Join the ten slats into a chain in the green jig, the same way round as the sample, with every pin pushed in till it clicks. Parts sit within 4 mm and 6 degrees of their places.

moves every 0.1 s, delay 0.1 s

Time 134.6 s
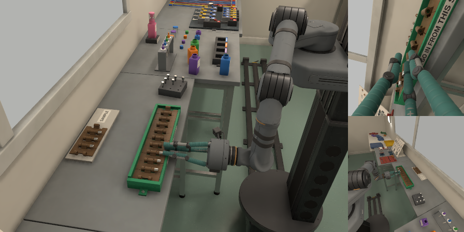C536 R498675437401500516514550585019e575618436

hold
R497501502
R501499501
R504492501500502500500
R506484502501503500500
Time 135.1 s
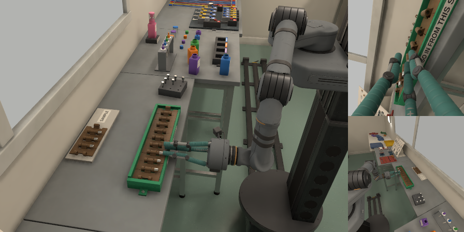C536 R498675437401500517515550585019e576617436

R504483512502509497500
R499487525503517495500
R494492536504524492500
R493495543504528488500
R494497546502529486500
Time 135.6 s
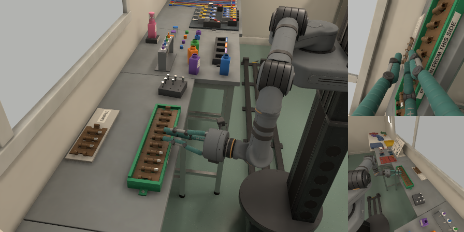C536 R498668447408506539538544581019e573607433

R496497548500529486500
R497497547497528485500
R498497546495527484500
R500496546492527484500
R501496545489526484500
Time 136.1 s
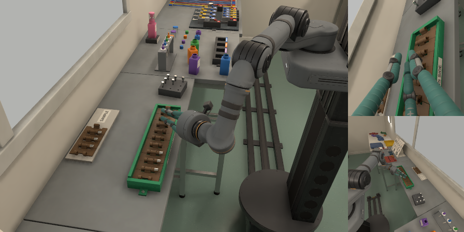C536 R496666475451532581587525543019e556596440

R501496544486525486500
R501496543484524487500
R501496542481523489500
R501496541479522491500
R501495541477521494500
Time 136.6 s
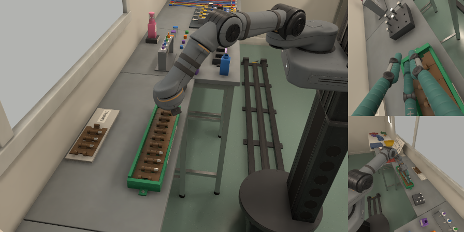C536 R497664498500563577600507494019e538582462

R499496540476520497500
R497496540475520501500
R496497539475519504500
R494497540475518508500
R493497541476517512500
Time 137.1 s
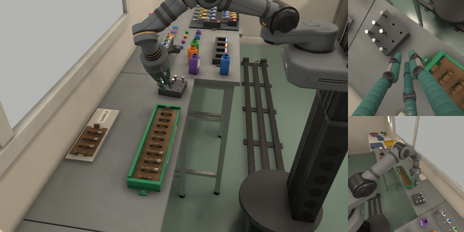C536 R495662520521591536591495459019e529565497

R492500541479516515500
R492503537482515515500
R493504527487511512500
R495503518493507509500
R498502508
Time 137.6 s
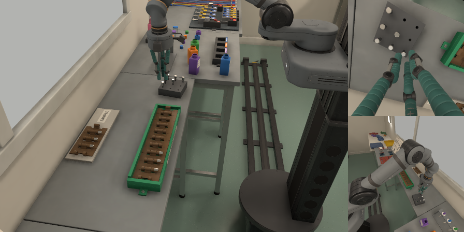C536 R491662539502600501578499438019e535552529

R500500501499501501500
R500500499
hold
R500501500
R500504499
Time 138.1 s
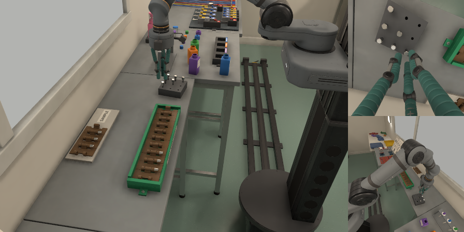C536 R491663540500600500577500436019e536551532

R500508499
R500512499
R500513500
R500512500
R500509500
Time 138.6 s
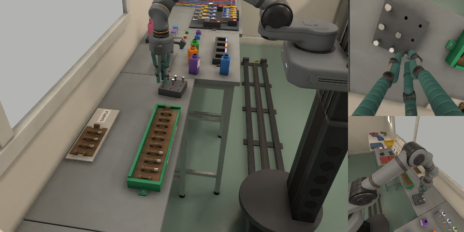C536 R491668540500600500577500436019e534554532

hold
R500501500
R501500500501500500481
hold
hold
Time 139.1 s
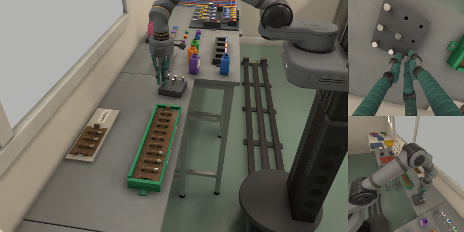C536 R491670540500600501577500436016e533555532

hold
hold
hold
hold
hold
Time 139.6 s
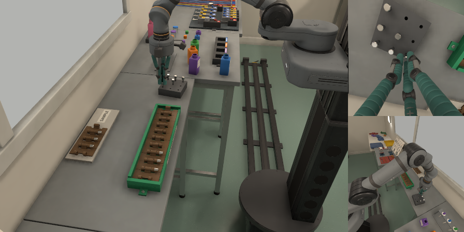C536 R491670540500600501577500436010e533555532

R500492500
R500483500
R500472500
R500467498500499499500
R501475489502496496500
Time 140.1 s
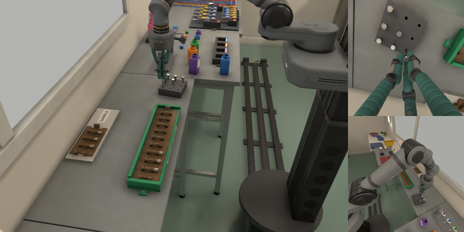C536 R491663540500600501577501436010e536551532

R502487479506492491500
R503497465512487487500
R505502454517483484500
R507504450521481485500
R508506450524480488500
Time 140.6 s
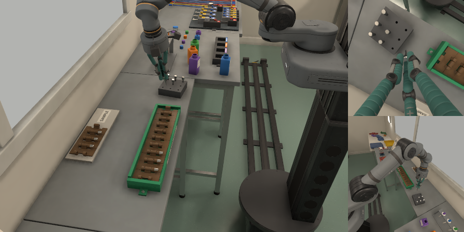C536 R493656524518596521589493454010e532555515

R508507452525480493500
R507507452525479496500
R507507453525478500500
R508508455524478504500
R508509456522477508500
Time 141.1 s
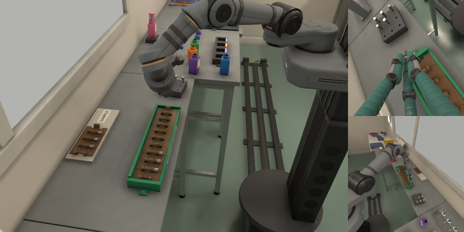C536 R497659497508573568599499489010e534573475

R508509457520477511500
R508508457518476513500
R508508458515475515500
R509508459512475516500
R510509459509475517500
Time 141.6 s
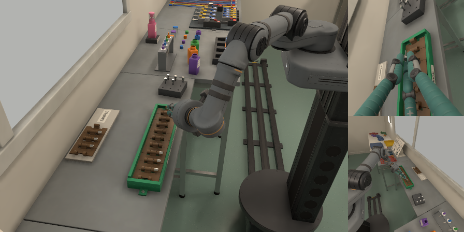C536 R501664476465545582594517531010e552585444

R510508460506474517500
R511508461504473517500
R512507462501473517500
R512507463499472517500
R511511465497473515500
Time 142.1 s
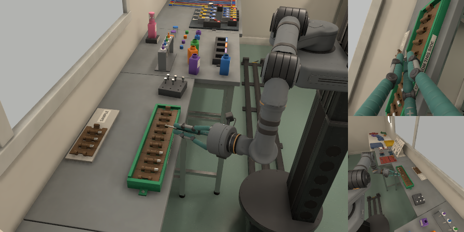C536 R508668452415515551552539576010e574599430

R510515469496474513500
R506517478496481509500
R501515488497489505500
R499509495499495501500
R499503499
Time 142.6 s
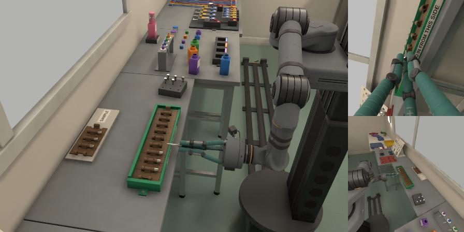C536 R511675440402500519516550585010e585617431

hold
hold
R497504502500500501500
R494507503500500502500
R493505503
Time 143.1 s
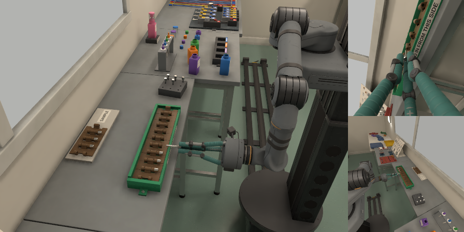C536 R510677440402499518515550585010e585618432

R493502502
R494501502
R495500501
R495500501
R494500501
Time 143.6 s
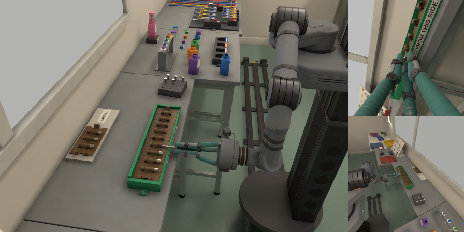C536 R507678441402499517514550585010e582621434

R494500501
R495500501
R495500500
R496500500
hold
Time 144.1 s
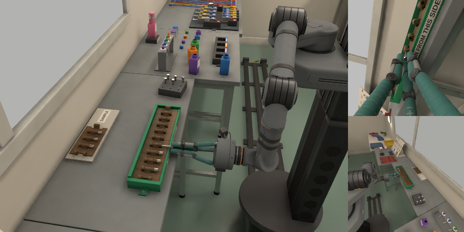C536 R504678441402499518515550585010e580621436

hold
hold
R500500500500500500510
R500500500500500500509
hold
hold
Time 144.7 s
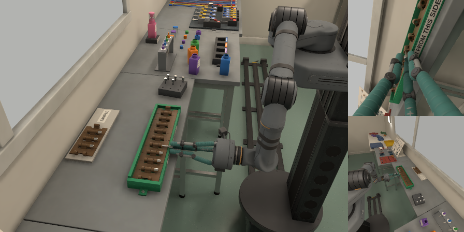C536 R504678442402499517514550585018e579621436

hold
hold
R503500500
R507500499
R509499499
R507498501
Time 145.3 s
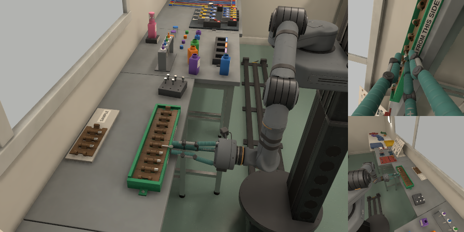C536 R506678441402499517514550585020e580621435

R504496505
R502493509
R500492509
R497495506
R494499503
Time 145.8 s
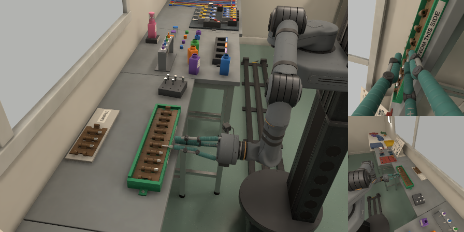C536 R507675445402499517514550585020e581618435

R491500503
R489501504
R486501505
R486501504
R485501505
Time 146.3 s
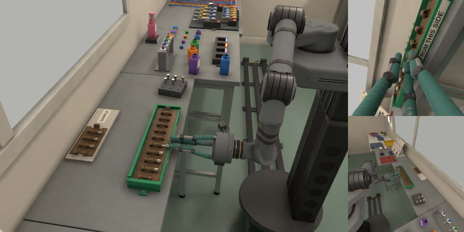C536 R503675446401499517514550585019e578617437

R485501505
R488501505
hold
R494501503
hold
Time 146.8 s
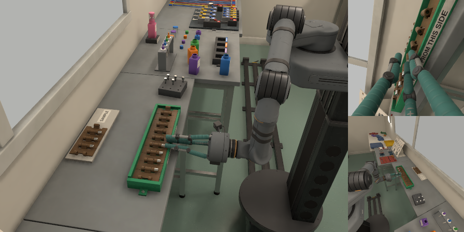C536 R500675446401499516513550585019e574618439

hold
hold
R498501502
R502499501
R505490501501502500500
R506482503501504500500
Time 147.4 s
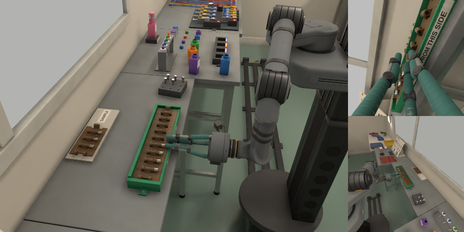C536 R500675447402499517515550585020e575617438

R504483515503511497500
R500488528505519494500
R497493538506526491500
R496496543505530488500
R498497545502530486500
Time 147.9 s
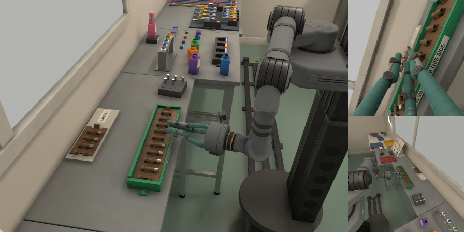C536 R501668460412506548546540579020e572606435

R500497546500530485500
R502497545497529484500
R503497544494528484500
R504496544492527484500
R506496544489527484500
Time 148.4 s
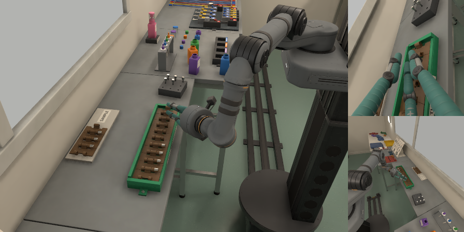C536 R501666484455530584589522540020e555594442

R506496542486527486500
R506496540483526488500
R506496539480524490500
R506495538478523492500
R505496537477523495500
